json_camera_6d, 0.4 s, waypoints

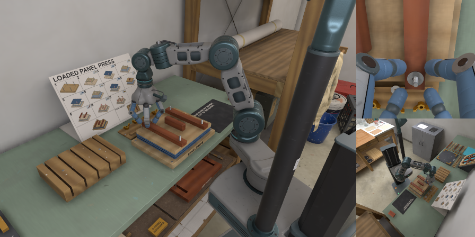R -130 6 1032, -2 84 54, -99 5 -10, 42, tips 0 -31 158, 30 0 157, 0 30 157, -30 0 158. Base. Camera 666, 2 -84 -54
{"arm": {"position": [-0.130, 0.006, 1.032], "rotation": [0.112, 0.537, -0.836, -0.994, 0.048, -0.102], "gripper": 0.042, "thumb": [0.000, -0.031, 0.158], "index": [0.030, 0.000, 0.157], "middle": [0.000, 0.030, 0.157], "ring": [-0.030, 0.000, 0.158]}, "base": [0.000, 0.000, 0.000]}

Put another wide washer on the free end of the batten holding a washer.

{"arm": {"position": [-0.133, -0.028, 1.021], "rotation": [0.112, 0.537, -0.836, -0.994, 0.047, -0.102], "gripper": 0.032, "thumb": [0.000, -0.025, 0.158], "index": [0.025, 0.000, 0.157], "middle": [0.000, 0.026, 0.157], "ring": [-0.025, 0.000, 0.158]}, "base": [0.000, 0.000, 0.000]}
